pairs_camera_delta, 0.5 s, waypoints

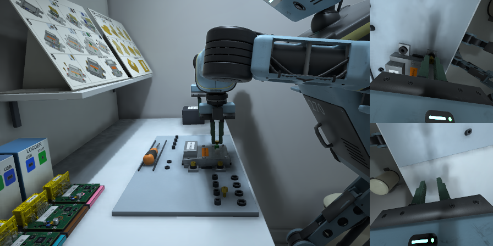R 84 -40 1089, 3 97 23, -100 1 6, 28. L 106 55 857, 3 97 23, 100 -2 -6, 12. Base. Camera 308, -4 -97 -23

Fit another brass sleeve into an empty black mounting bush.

R: position x=+0 y=-1 z=+1 | L: position x=+0 y=+12 z=+3 rotation rx=+0.0 ry=+0.5 rz=+0.1 grip=-12 | base forward=+0 left=+0 turn_left=+0.0
